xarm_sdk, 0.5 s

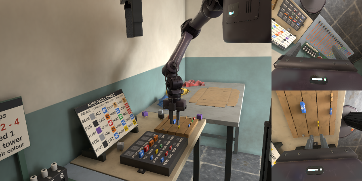R 240 -340 69, 0 0 -100, -80 61 0, 23. L 498 115 516, 0 0 -100, 0 100 0, 110. Base. Camera 578 645 498, -14 -96 -24, -99 16 -5
right.set_servo_cartesian([240.4, -340.3, 69.3, -180.0, 0.2, -127.3])
right.set_gripper_position(175)
left.set_servo_cartesian([498.4, 114.8, 515.8, 179.9, -0.1, 180.0])
left.set_gripper_position(850)
base.move(0.0, 0.0, 0.0)

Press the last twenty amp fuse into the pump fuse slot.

right.set_servo_cartesian([208.7, -366.8, 53.3, -180.0, 0.2, -127.3])
left.set_servo_cartesian([498.7, 115.0, 515.5, 179.9, -0.2, 180.0])
base.move(0.1, 0.1, 0.0)
